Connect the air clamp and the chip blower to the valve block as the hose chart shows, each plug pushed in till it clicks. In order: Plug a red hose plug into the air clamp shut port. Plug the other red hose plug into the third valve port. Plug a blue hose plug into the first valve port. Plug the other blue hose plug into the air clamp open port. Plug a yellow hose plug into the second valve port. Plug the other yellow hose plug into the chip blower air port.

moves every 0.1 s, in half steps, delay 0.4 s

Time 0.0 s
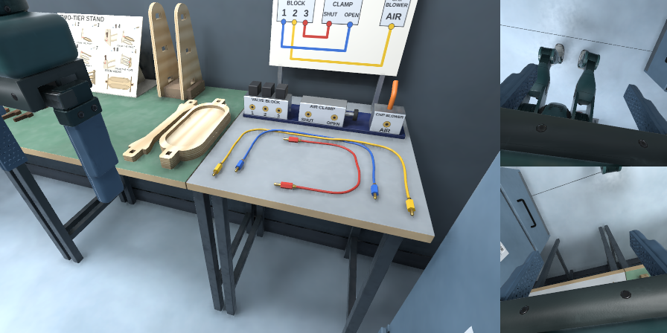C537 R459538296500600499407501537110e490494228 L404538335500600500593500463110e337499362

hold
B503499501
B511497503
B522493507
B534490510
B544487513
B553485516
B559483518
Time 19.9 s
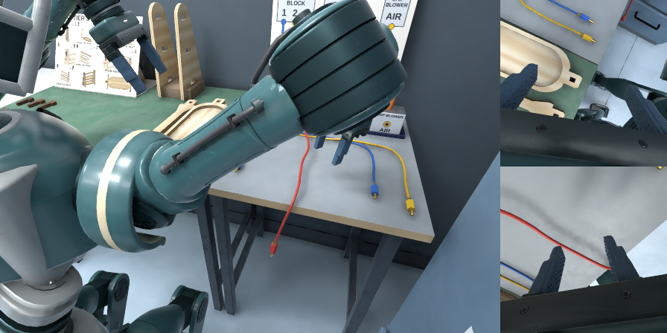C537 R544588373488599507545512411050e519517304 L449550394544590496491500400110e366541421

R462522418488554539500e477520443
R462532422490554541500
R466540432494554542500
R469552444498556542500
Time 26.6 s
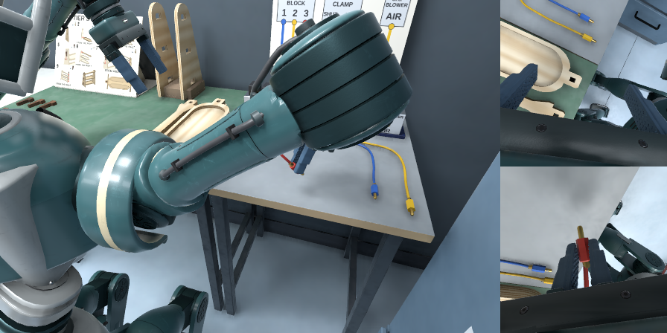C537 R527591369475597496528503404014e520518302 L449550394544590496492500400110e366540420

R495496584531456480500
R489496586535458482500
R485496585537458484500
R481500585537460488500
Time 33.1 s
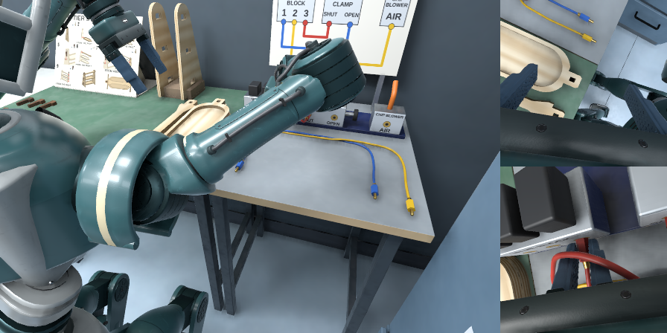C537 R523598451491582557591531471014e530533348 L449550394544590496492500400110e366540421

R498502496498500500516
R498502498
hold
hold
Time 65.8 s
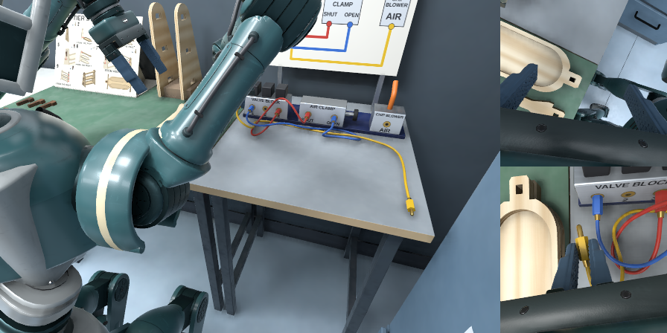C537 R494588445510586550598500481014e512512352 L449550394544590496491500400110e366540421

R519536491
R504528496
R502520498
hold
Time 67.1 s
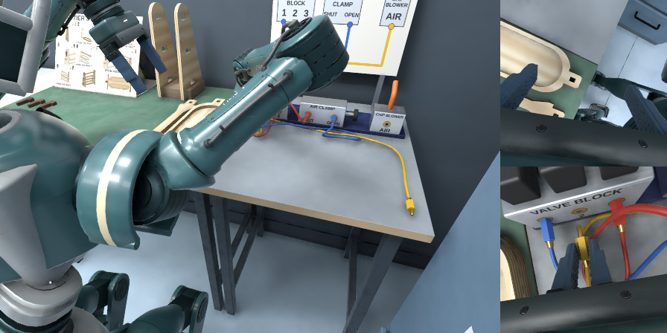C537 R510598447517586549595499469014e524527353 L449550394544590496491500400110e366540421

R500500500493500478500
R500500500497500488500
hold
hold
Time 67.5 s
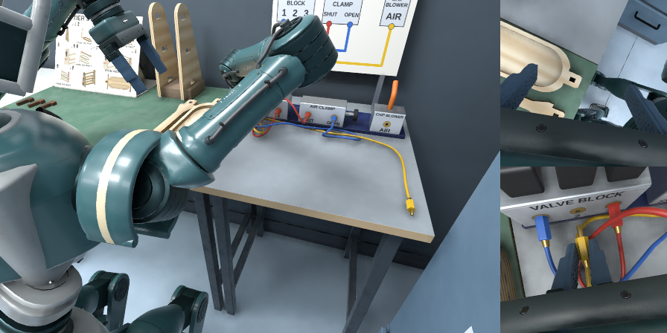C537 R510598447535584542592476470014e522527359 L449550394544590496491500400110e366540421

R504502506
R507502510e504510504
R509502515502500500500
R509502515
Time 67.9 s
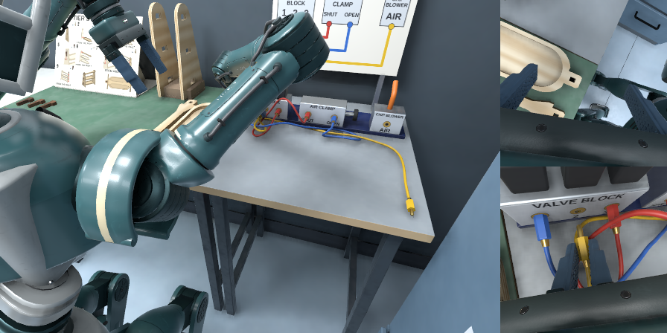C537 R510598447542582540590469470014e519527362 L449550394544590496491500400110e366540421

R505500516
R505500516
R505500514
R505500516
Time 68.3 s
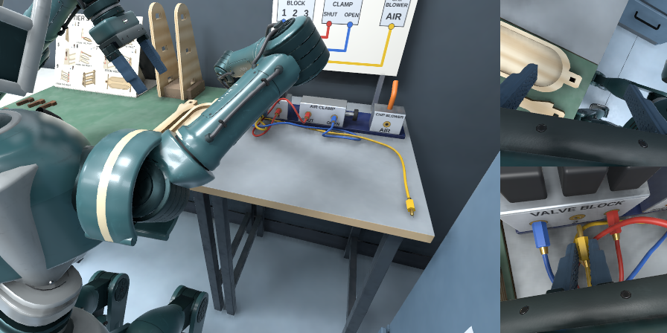C537 R512599449542581541590469470014e520528363 L449550394544590496492500400110e366541421

R509500523
R511500527
R512500533
R514500539
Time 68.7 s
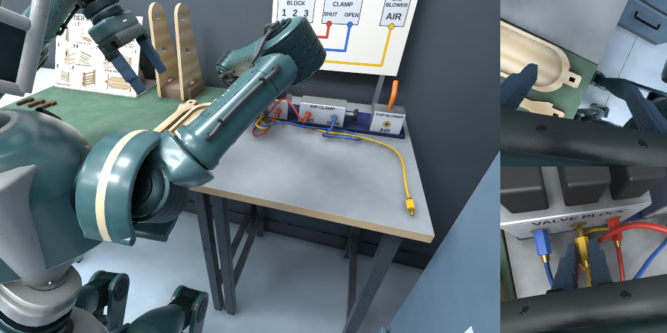C537 R512598451541582540590469470014e519529364 L449550394544590496491500400110e366540421

R516500543
R517500547
hold
hold
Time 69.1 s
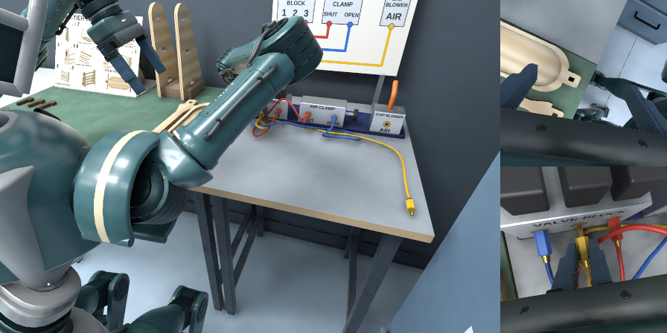C537 R512598451541583537590469470015e518529366 L449550393544590496491500400110e366540420

R507504516
R506506508
R502506500
R500506494
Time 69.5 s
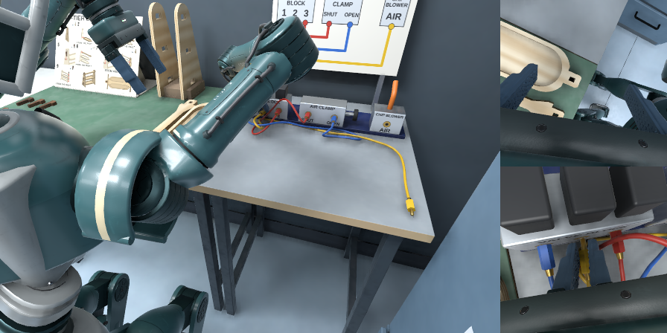C537 R513598455542583538590468470013e517529368 L449550393544590496491500400110e366540421

R500506494
hold
hold
hold
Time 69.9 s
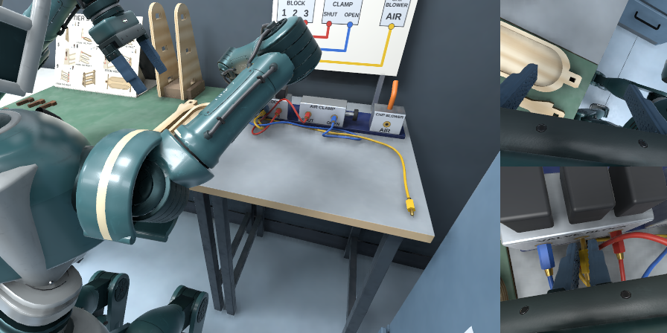C537 R513598454542581541590469470013e518529367 L449550394544590496492500400110e366540421

hold
hold
hold
hold
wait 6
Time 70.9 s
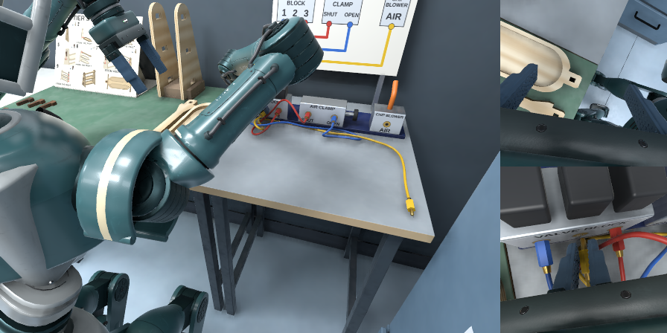C537 R513599454542581541590469470013e518529366 L449550394544590496491500400110e366540421

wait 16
R497496490
R493490482
R485474473e511496481
R478458471e515500479
R457450474e503490486
R441452477500498500500e486478495
R436470466500484500500e497482482
R445486453500466502500
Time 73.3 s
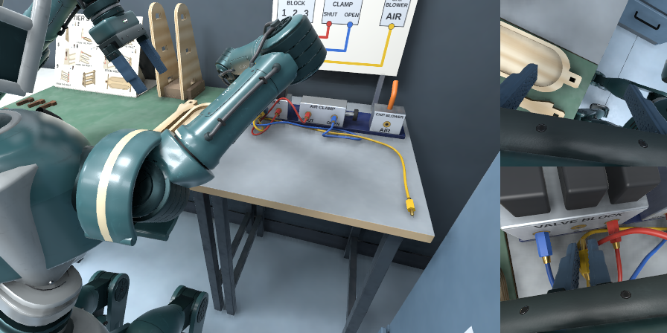C537 R511596450542581541590469470013e519528363 L449550394544590496491500400110e366540421

R461496450500448506500
R472498454500434508500
R478500459500426508500
R482502459500424508500
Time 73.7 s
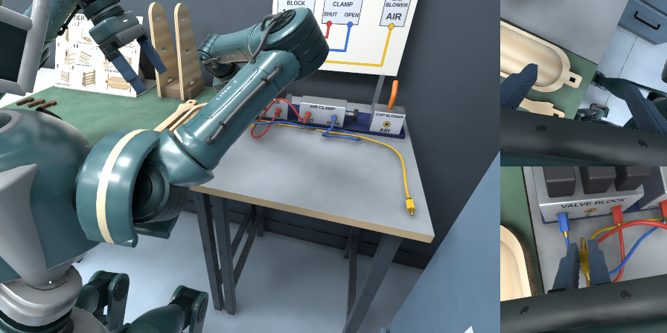C537 R501587445540581543591469474013e519525360 L449550394544590496492500400110e366541421

R484502459498424508500
R486502457496424506500
R488502457496424506500
R490504457496424506500
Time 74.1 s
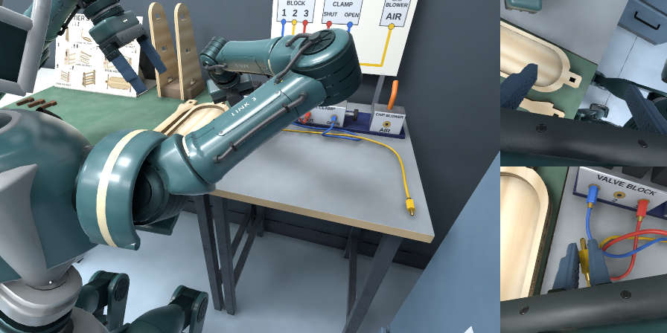C537 R494587435515582555595473515013e530531345 L449550394544590496491500400110e366541421

R490504457494424504500
R490504455494424502500
R490506455492424502500
R492508456492424502500
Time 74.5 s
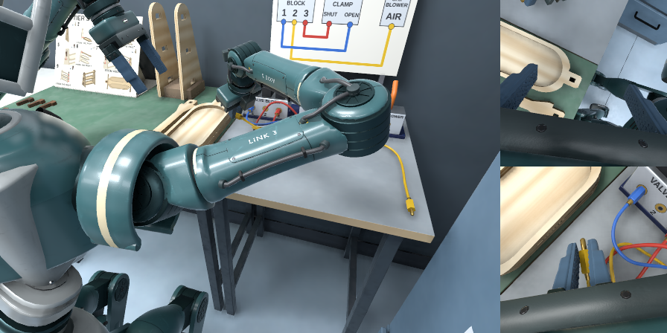C537 R490587426480584551575479563013e538544332 L449550394544590496491500400110e366541421

R494508456492424502500e496498530
R496508456492424500500e496500536
R498510456492424498500e492492542
R498512456494424498500e486476541
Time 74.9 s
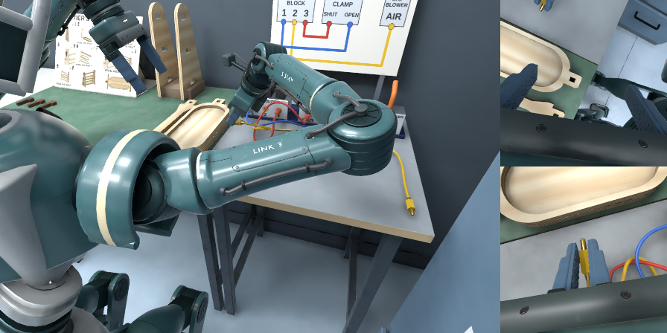C537 R488588417455585529532485594013e539548331 L449550394544590496491500400110e366541421

R498514456494424496500e480464541
R500514458494424496500e478464543
R500518458494424494500e476464543
R502526458494426494500e474464541
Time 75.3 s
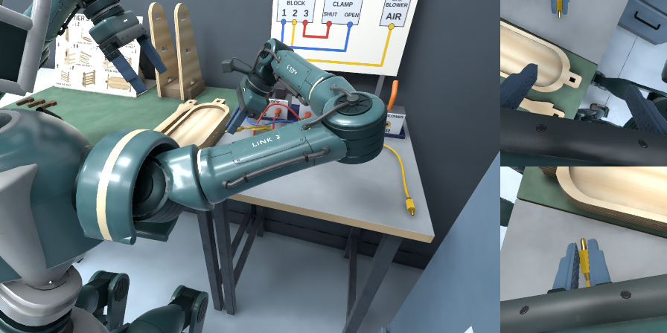C537 R488590407448585496478491597013e538548338 L449550394544590496491500400110e366540421

R502534460494438494500e478472529
R504542462496452496500e489490517
R504546472498474498500
R503546482
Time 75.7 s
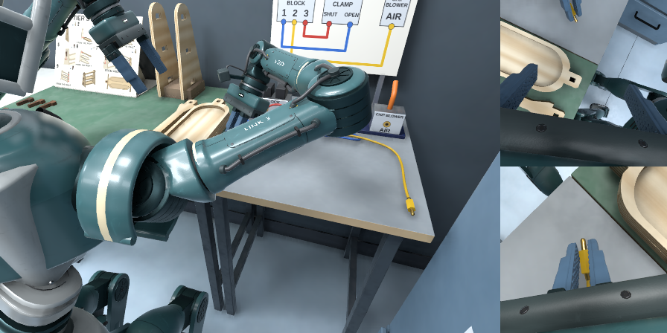C537 R488593398461586466431496572013e534541346 L449550394544590496491500400110e366540421

R500534492
R500520498502500500500
R500508500
R500504500500500500517
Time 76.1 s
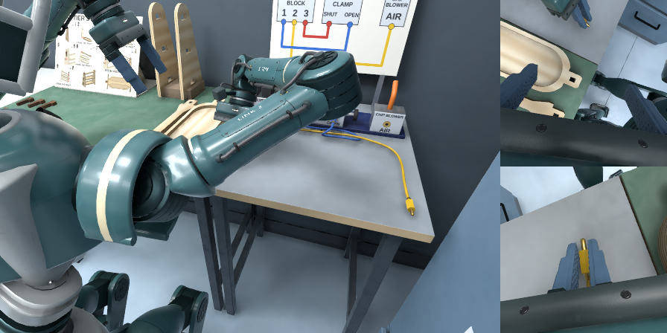C537 R488601391478585453410501544013e532538350 L449550394544590496491500400110e366540421

hold
hold
hold
hold
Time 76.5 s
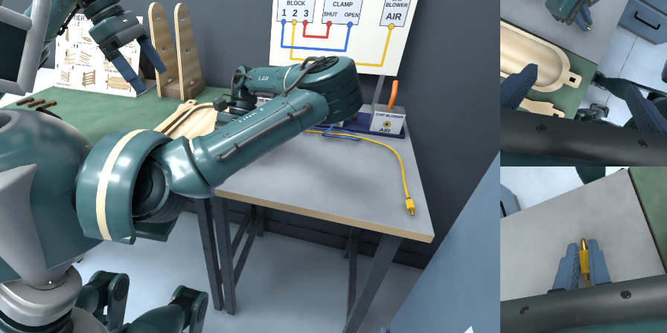C537 R488606390478585453410500543013e532539350 L449550394544590496491500400110e366540421

hold
R502500504500512500500
R504498506502524500500
R506496508502536500500
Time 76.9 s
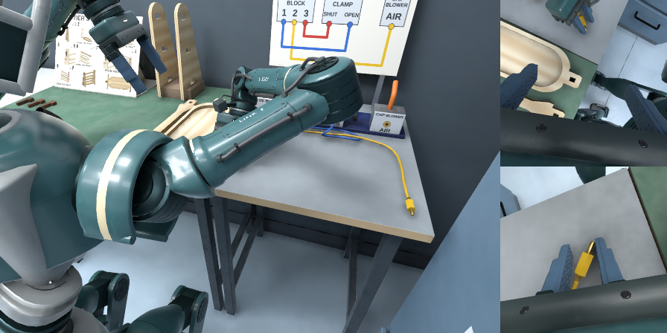C537 R488606389478585453410501543030e532539350 L449550394544590496491500400110e366540421

R506496506500542500500
R506498508500546500500
R508500508500546500500
R506502508500544500500
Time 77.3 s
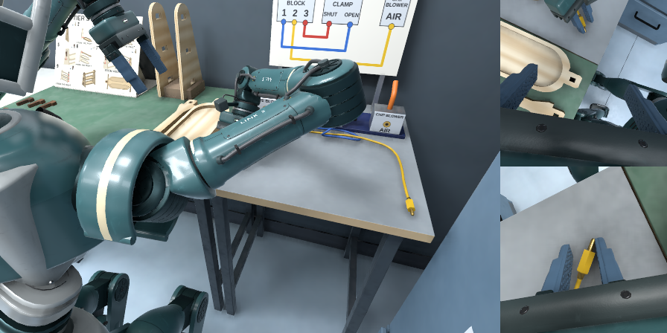C537 R489606390473586456415500553030e533540349 L449550394544590496491500400110e366540421

R506502506500538500500
R504502506500526500500
R504502506502512500500
R504502504
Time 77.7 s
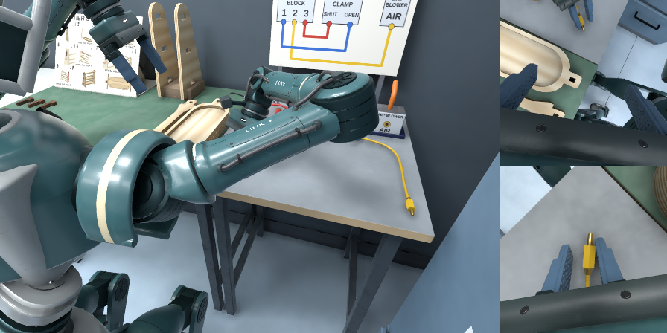C537 R490606392460586467437500578030e536542342 L449550394544590496491500400110e366540421

hold
hold
hold
hold
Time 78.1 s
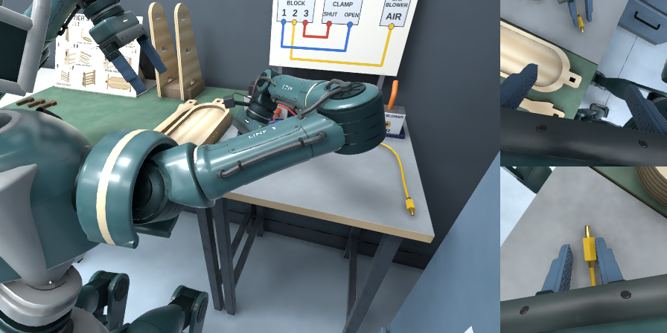C537 R491606393455586475450500587030e538544337 L449550394544590496491500400110e366540421

R498500504498500500496
R496500506
R494500508
R496500506
R498500504
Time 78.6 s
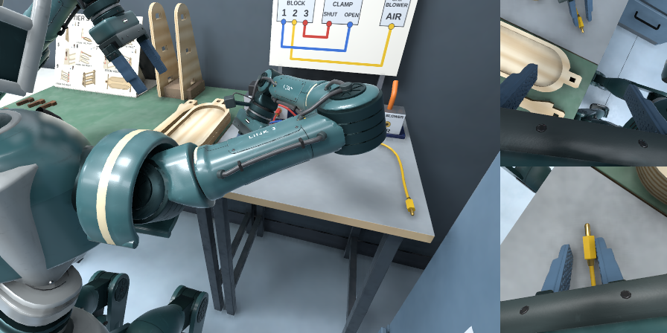C537 R491606393456586475450500587030e538544337 L449550394544590496491500400110e366540421

hold
hold
R500500500500500502474
hold
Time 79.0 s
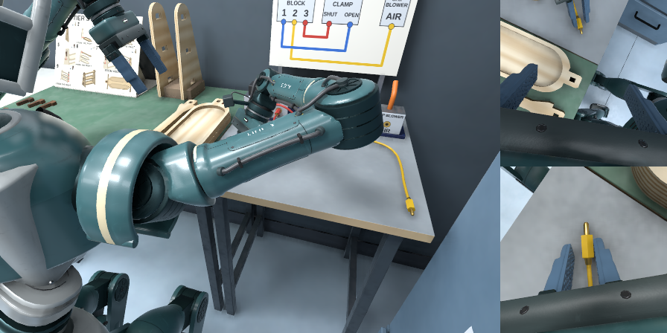C537 R490606395456586474450500587026e537543339 L449550394544590496491500400110e366540421

R500500500500500500500
hold
hold
hold
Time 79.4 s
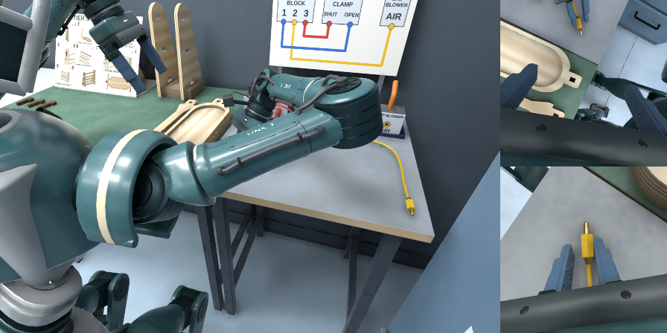C537 R490606395455586474450500587025e537543339 L449550394544590496491500400110e366540421

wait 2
R500488500
R500474502500502500500
R497454514500508500500
R495440526500520500500
R492444536500540500500
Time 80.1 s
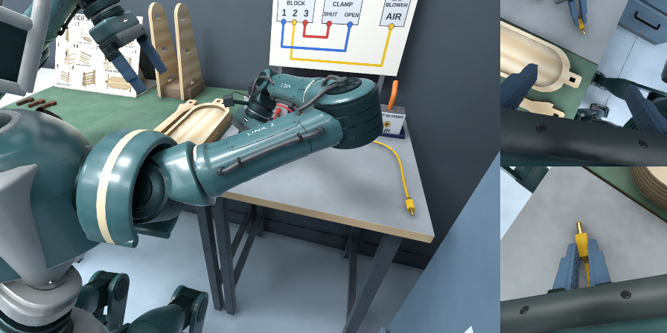C537 R490606395455586474450500587013e537543339 L449550394544590496491500400110e366540421

R492458540500558502500
R494472544500568502500e505504476
R493478548500572502500e505504476
R493484550500572500500e501498480
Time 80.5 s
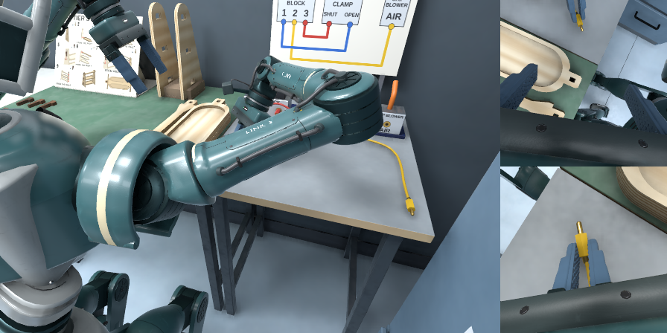C537 R489598398454586477456500590013e536541339 L449550394544590496491500400110e366540421

R495486550498572500500
R497490550498572500500
R501492552500572500500
R503494552500572500500
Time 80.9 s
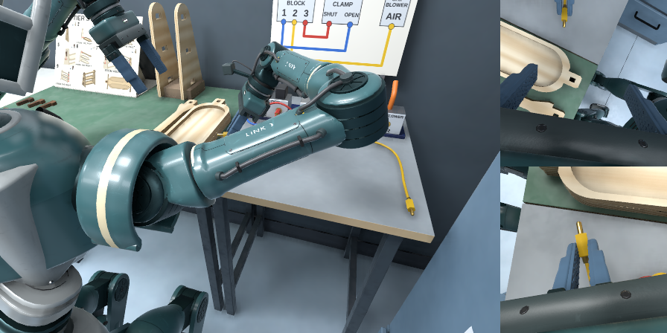C537 R488591407448585500500500600013e537540334 L449550394544590496491500400110e366540421

R503494550500572502500
R505496550500572500500
R507498550500572500500
R509498551500574500500e442424531
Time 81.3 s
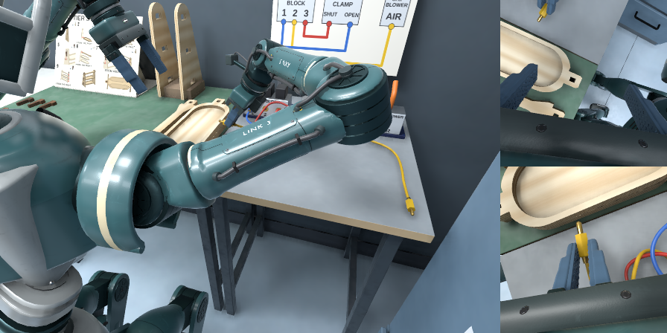C537 R487589417455586525550500587013e535536332 L449550394544590496491500400110e366541420

R513500551500574500500e442436541
R515500549500572500500e447454547
R519502549500572502500e455470554
R525502549500568502500e465488558
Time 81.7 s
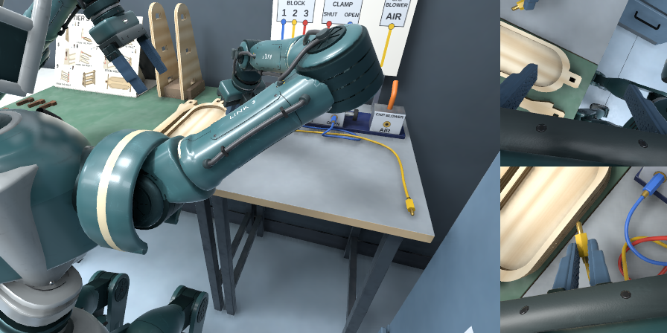C537 R489588428474586544586500550013e528524335 L449550394544590496491500400110e366541420

R535502548500562502500e481506557
R552504541500542500500e514532537
R567508528500520500500e541550514
R568520510e550554497
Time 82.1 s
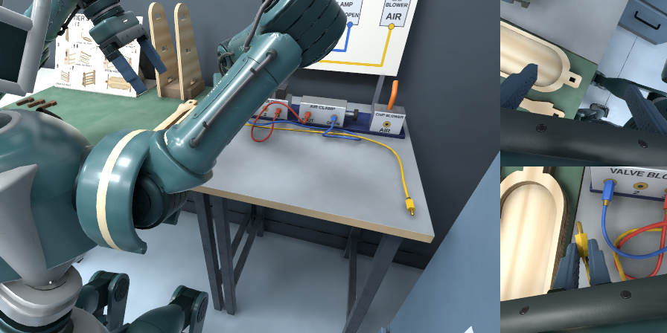C537 R492588438500586551600500501013e517514344 L449550394544590496491500400110e366540421

R554530497e539540488
R533536492
R516536495
R504528498
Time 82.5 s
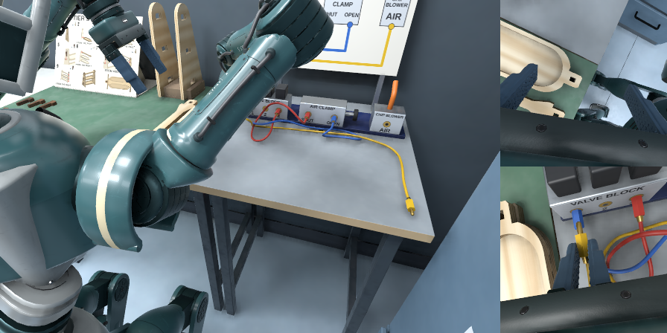C537 R502589447515586549595500470013e519519353 L449550394544590496492500400110e366540421

R502518498
R500508498
hold
hold
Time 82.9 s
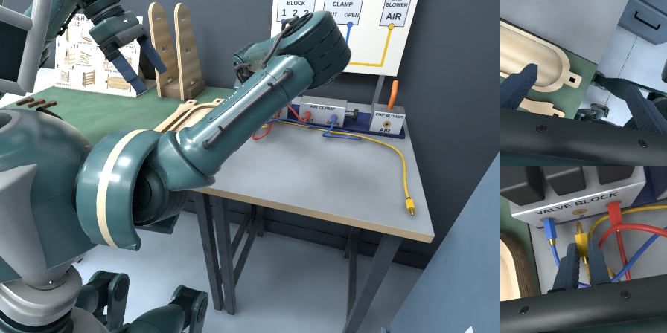C537 R510596446515586549595500470013e524525351 L449550394544590496491500400110e366540421

hold
R502500502500502500500
R504498508
R503498510500502500500
R503498510502502500500
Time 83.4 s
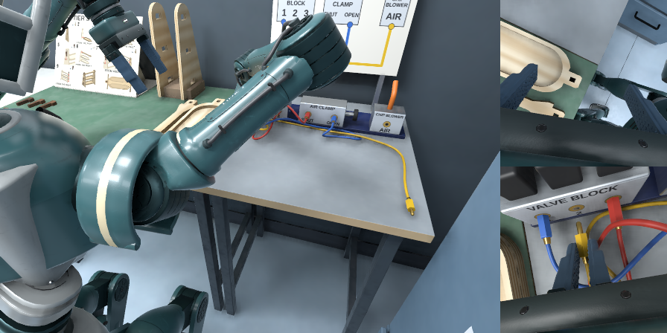C537 R510598446515586549595500470013e524526352 L449550394544590496491500400110e366540421

R503500510
R505500512
R503500512
R503500512
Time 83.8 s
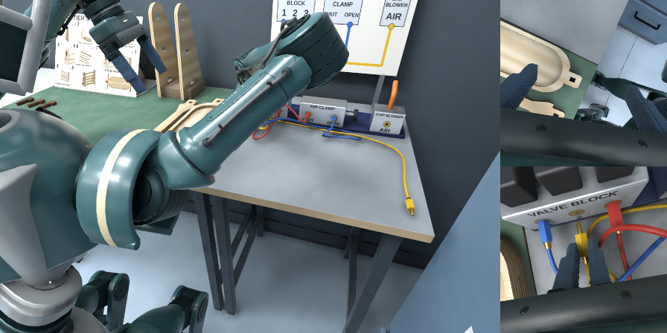C537 R511598447516586549595500468013e524526353 L449550394544590496491500400110e366540421

R503500512
R503500512
R504500508
hold
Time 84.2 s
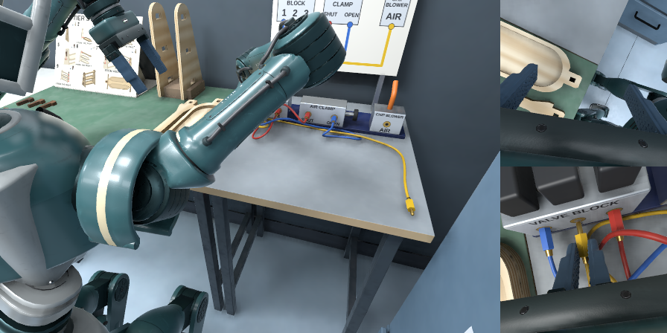C537 R511598449516586549595500468013e523526354 L449550394544590496491500400110e366540421

hold
R502500508
R503500512
R505498514
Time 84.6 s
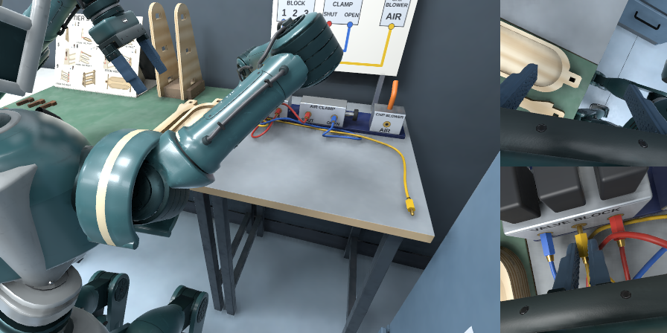C537 R512598451516586549595500468013e523526356 L449550394544590496491500400110e366540421

R505498516
R505498516
R505498518
R507498522504500498500
R507498524
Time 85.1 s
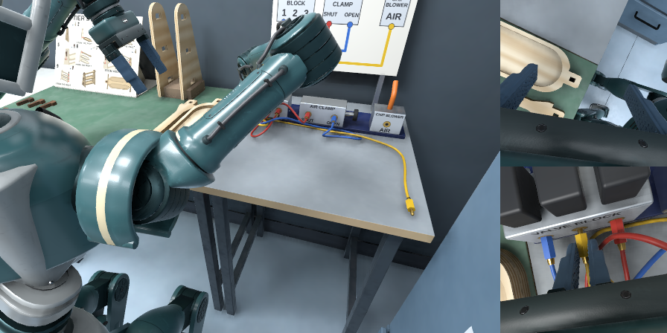C537 R512598452516586549595500468013e522526357 L449550394544590496491500400110e366540421

R509498525
R505498518
hold
hold
